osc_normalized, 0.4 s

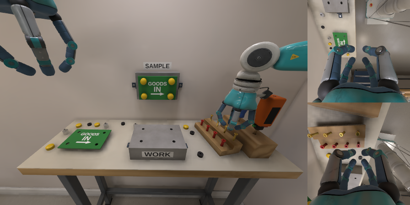R 459 -267 128, 0 0 -100, -80 59 0, 23, tips 0 -19 123, 18 0 123, 0 18 123, -18 0 123. L 359 189 329, 1 -1 -100, -71 -70 0, 30, tips 0 22 123, 22 0 123, 0 -22 123, -22 0 123. Base. Head 0 25. Camera 168 0 348, 91 0 -42, 0 -100 0

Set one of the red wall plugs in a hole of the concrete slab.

[0.005, 0.001, -0.290, -0.001, -0.004, 0.028, 0.63, 0.000, 0.000, 0.000, 0.000, 0.000, 0.000, 0.000, 0.000, 0.000, 0.000, 0.000, 0.000, 0.000, 0.000, 0.000, 0.000, 0.000, 0.000, 0.53, 0.000, 0.000, 0.000, 0.000, 0.000, 0.000, 0.000, 0.000, 0.000, 0.000, 0.000, 0.000, 0.000, 0.000, 0.000, 0.000, 0.000]
